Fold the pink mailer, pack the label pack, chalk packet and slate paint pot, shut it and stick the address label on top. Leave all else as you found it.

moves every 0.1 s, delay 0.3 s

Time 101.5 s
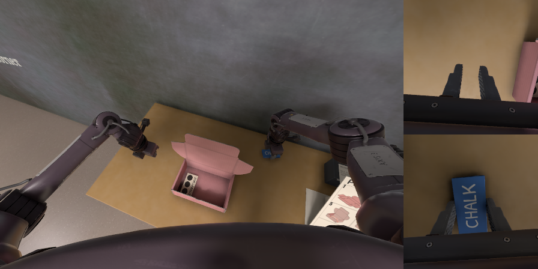C555 R594699355517599500501500400045e589580299 L444667337506598520595500468025e398598262

hold
R499480495500499499500
R497462490500497499500e529469496
R492464477501493500500e535469490
R486478463500489500500e532479483
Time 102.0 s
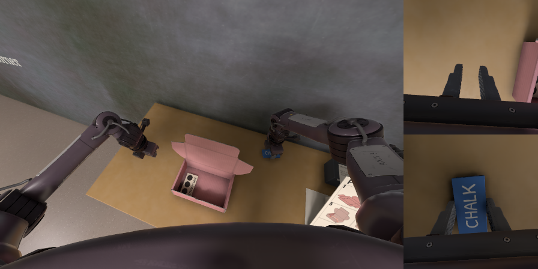C556 R594698354517599500502499400045e589580299 L444667337506598520595500468025e398598262

R483486457499487500500e526486482
R482489457500486500500e521488484
R482490458500486500500
R481490457499487501500
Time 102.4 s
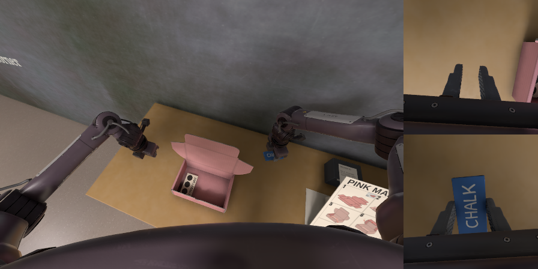C555 R590685343517598503514500401045e604568294 L444667337506598520595500468025e398598262

R482491457499487500500
R482490457500486500500
R482490456500486500500
R482491457500486500500
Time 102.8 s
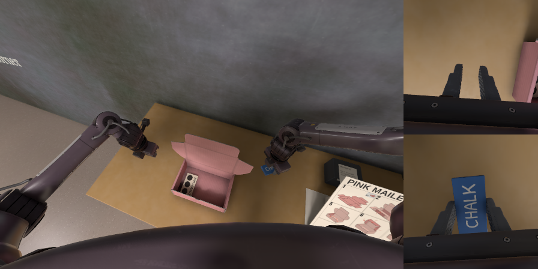C555 R582681325516599506535500406045e614563286 L444667338506598520595500468025e398598262

R480491458500486500500e505497494
R477491460499486500500
R471492467500484500500
R464495475500483500500
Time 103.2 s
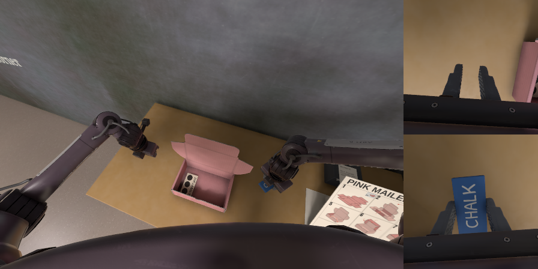C555 R574677306515598510554500416045e619562279 L444667338506598520595500468025e398598262

R457497488500484500500
R454499499499485500500
R452501505499485500500e459512538
R453501509500486500500
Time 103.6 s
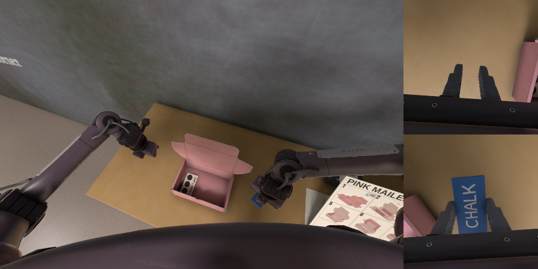C555 R560674294512598513573500432045e617563282 L444667338506598520595500468025e398599263

R454501510500487500500
R454501509500487500500
R454501508500486500500
R457500508500487501500
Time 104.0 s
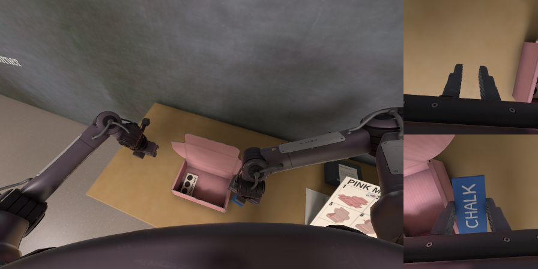C555 R539674296509599515587500450045e600569297 L444667338506598520595500468025e398598262

R474500505500492501500
R493500501
hold
R502499499
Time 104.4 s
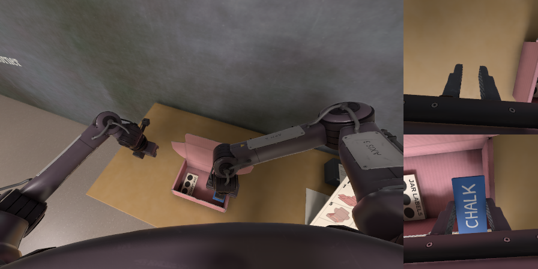C555 R520675300505599516595500468045e583573305 L444667338506598520595500468025e398598262

hold
hold
R500500500
R501500500
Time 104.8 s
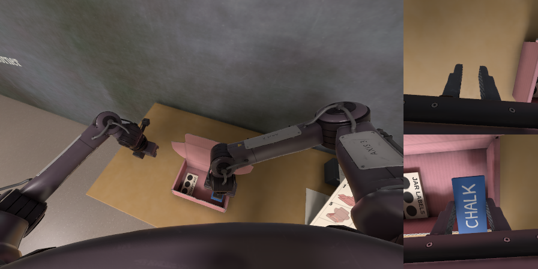C555 R519675300505599516595500468045e580574306 L444667338506598520595500468025e398598262

hold
R501499499
hold
hold
R501519501e495506499
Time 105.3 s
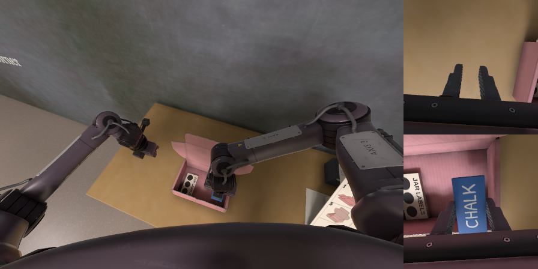C555 R520675300505599516595500468045e581574306 L444667338506598520595500468025e398598262

R501537503e492514497
R501542503e491518495
R502538503 L501499499
R502530501
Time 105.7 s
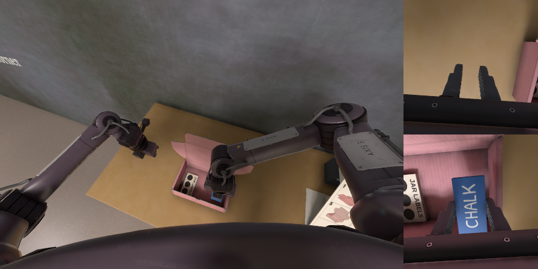C555 R520681301506599516595500468045e580575306 L444667338506598520595500468025e398598262

R501521499
R501510498
R500502499501500500507
hold
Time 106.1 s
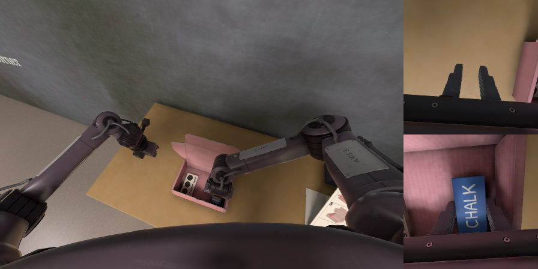C555 R520696302506599516595500468045e577582303 L444667338506598520595500468025e398599262

hold
hold
hold
hold
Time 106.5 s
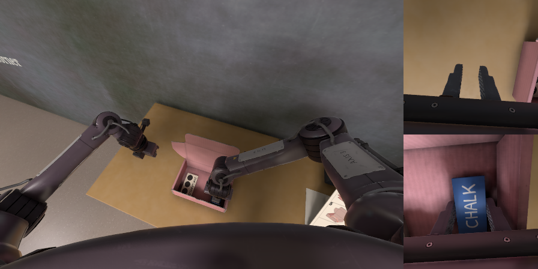C555 R520698302506598516595500468045e576584303 L444667338506598520595500468025e398599262

hold
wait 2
R501479498
R501458497
R501451495e509478507
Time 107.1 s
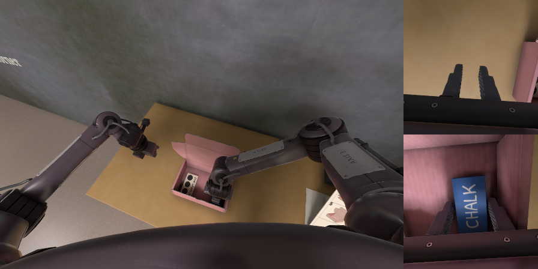C555 R520698302506598517595500468052e576584303 L444667338506598520595500468025e398599262

R504455491500500500503e509479506
R517467485e519483500
R532481479500501499504e530487493
R541493476e537491486
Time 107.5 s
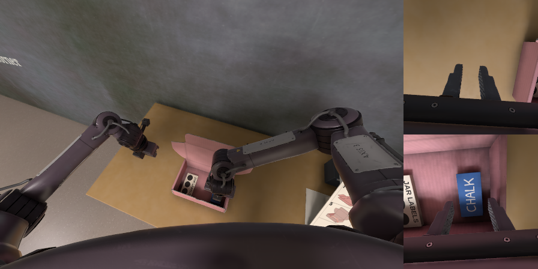C555 R520681301505598517595500468052e580577305 L444667338506598520595500468025e398598262

R544500476500500500500e541491480
R544502475e544489476
R542502476500500500504e547492466
R541502476e552495452
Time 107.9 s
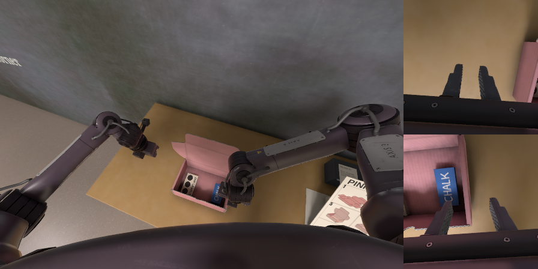C555 R534674292506598516595500468056e592571302 L444667338506598520595500468025e398598262

R542502475e553494437
R543502476e548487430
R544502477500500500503e538480429
R544502477e527475433
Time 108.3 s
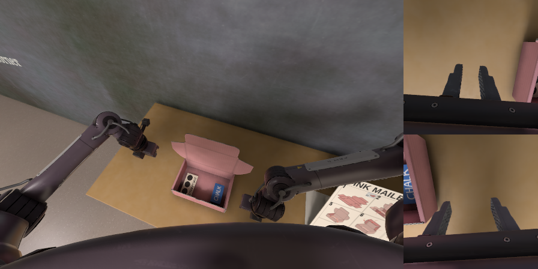C555 R552675282506598516595500467060e612568286 L444667338506598520595500468025e398599262

R543502477
R542502478
R542502478500499500504
R541502476
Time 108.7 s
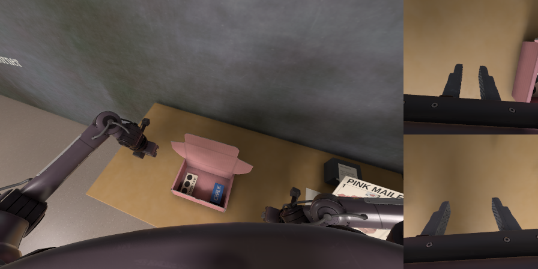C555 R571676272506599516594500467063e629560256 L444667338506598520595500468025e397599263

R541502476
R542502476
R542502476501500500504e497482487
R541502476e498483496
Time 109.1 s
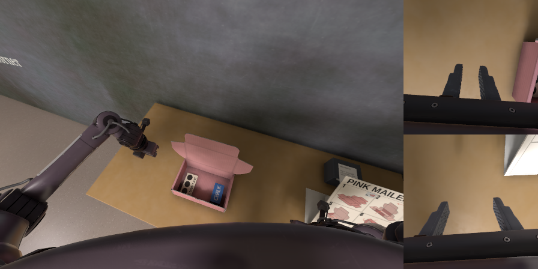C555 R591677262506599516595500468067e632548238 L444667338506598520595500468025e398599263

R541502477e498487499
R542502477
R542502477500500500504
R541502476
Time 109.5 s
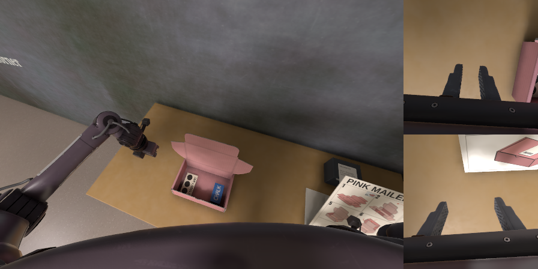C555 R609679252505599516595500468071e631539232 L444667338506598520595500468025e398599263

R541501476e500499504
R542501475e501502508
R542502476500500499503e502506511
R541502477e503512515
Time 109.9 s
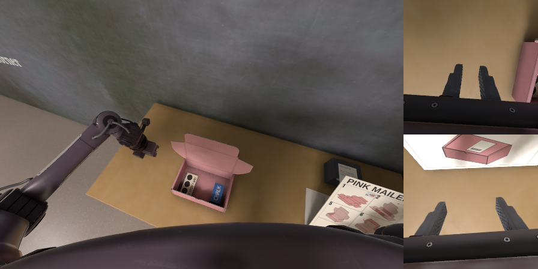C555 R628680242505599516595501468075e630536232 L444667338506598520595500468025e398599263

R541502477e503516515
R541502476e502520515
R541502476500500500504e502526512
R542502476e501532508
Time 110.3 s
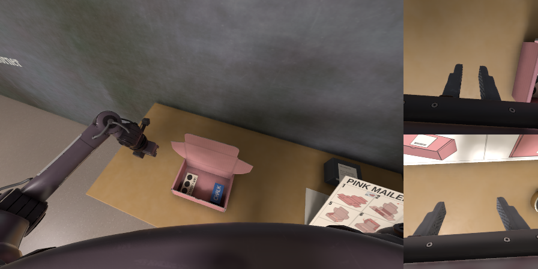C555 R647681232505599516595500468078e631539237 L444667338506598520595500468025e398599263

R542501477e499536503
R541502476e497541494
R539501478e494540485
R524500485e495525486
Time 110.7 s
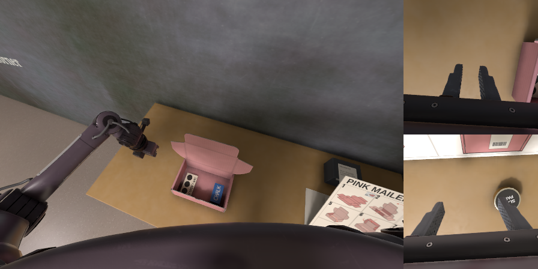C555 R666682222505599516595501468082e632551242 L444667338506598520595500468025e397599263

R508499495500500499503
hold
hold
R499499499
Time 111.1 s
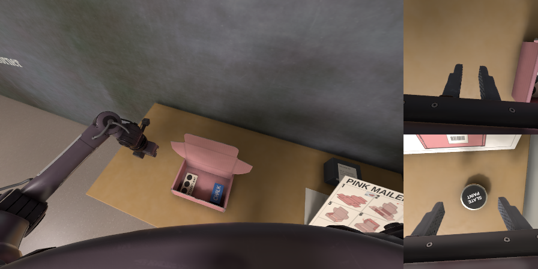C555 R679683215504599516595501468082e629566237 L444667338506598520595500468025e397599263

hold
hold
hold
hold
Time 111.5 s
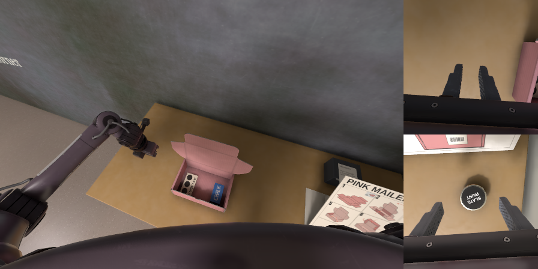C555 R679682215505599516595500468085e630566237 L444667338506598520595500468025e398599263

hold
hold
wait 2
R498499499
hold
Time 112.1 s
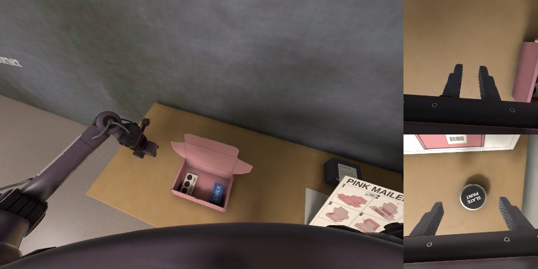C555 R679682215505599516595500468085e630566237 L444667338506598520595500468025e397599263

hold
R500499499
hold
R500508498501500500497
R502526497
R502537496
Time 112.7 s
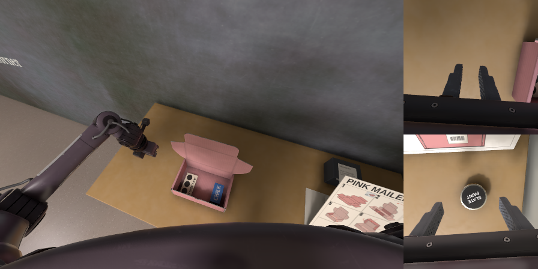C555 R679682215505599516595500468085e630566237 L444667338506598520595500468025e397599263

R501535498500500499497
R500524498
hold
R500501499
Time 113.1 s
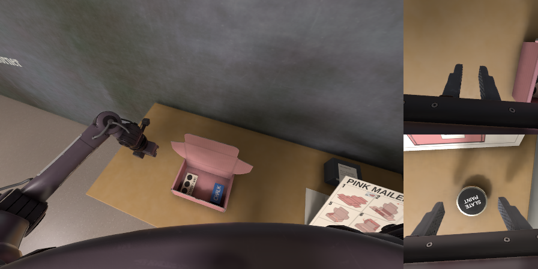C555 R680692214505599517595501468082e626577230 L444667338506598520595500468025e397599263

hold
hold
hold
R499499498500500500497
